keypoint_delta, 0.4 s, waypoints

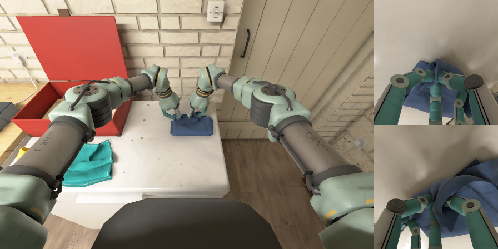R 32 563 559, -23 97 7, 32 14 -94, 5, tips 0 -12 145, 9 3 144, -9 4 144. L -53 563 555, 24 97 7, 33 -15 93, 3, tips 0 9 144, 9 -4 144, -8 -5 143. Base. Head 0 48. Camera 602, 0 75 66, 100 0 0

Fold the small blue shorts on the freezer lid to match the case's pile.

R500480495502501495499499504t500509495i489495494m511496494 L500480496505498511496502486t500481488i475513480m525515480 B500500500 E501499
